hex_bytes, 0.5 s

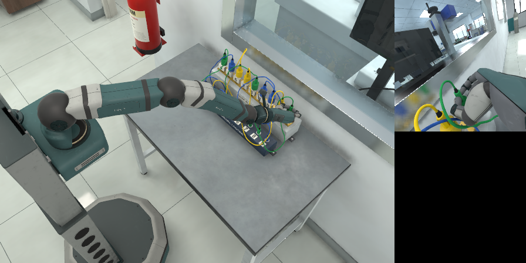R 376 1159 907, 50 46 74, 82 3 -57, 3, tips 19 34 107, 18 59 108, 7 45 63. Base. Camera 2125, -1 82 57, 100 1 0

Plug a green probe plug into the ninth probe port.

80C803800800800800DB67F670E85B7CF90685C8007F3840801800803
